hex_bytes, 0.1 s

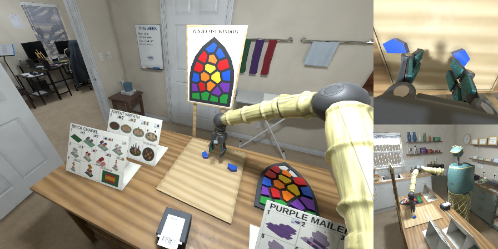R 192 680 719, 0 100 -1, -74 1 67, 65. Base. Head 0 33. Camera 1627, 0 55 83, 100 0 0

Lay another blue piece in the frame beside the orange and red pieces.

8188EF8328057FE7E36B9800800800800800
